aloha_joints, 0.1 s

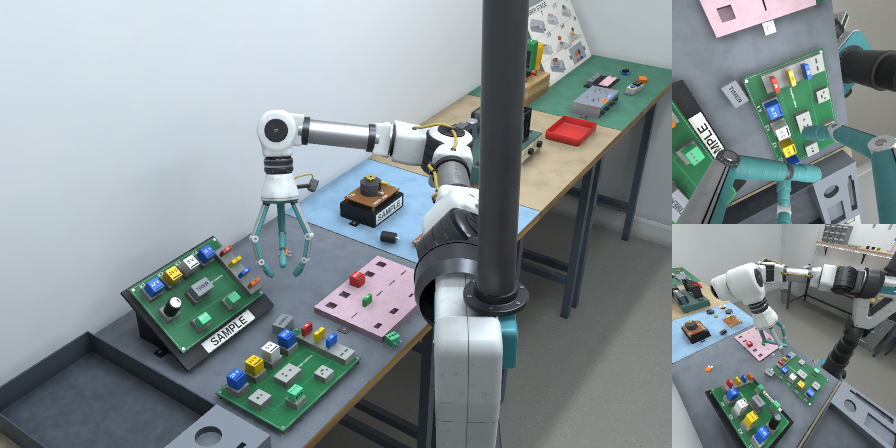R joints 131 93 -121 99 -70 98 89, 380 -424 200, -6 35 -93, -17 92 36, 48, tips 0 34 175, 25 14 199, -25 14 199. Torso joints 325. Base. Camera 99 893 1118, 11 -85 -52, -99 -12 -2
[2.294, 1.629, -2.104, 1.730, -1.222, 1.718, 1.547, 0.28, 0.000, 0.034, 0.175, 0.025, 0.014, 0.199, -0.025, 0.014, 0.199, 0.325, 0.000, 0.000, 0.000]

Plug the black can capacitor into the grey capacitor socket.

[2.304, 1.781, -2.009, 1.741, -1.311, 1.763, 1.747, 0.28, 0.000, 0.034, 0.175, 0.025, 0.014, 0.199, -0.025, 0.014, 0.199, 0.325, 0.000, 0.000, 0.000]
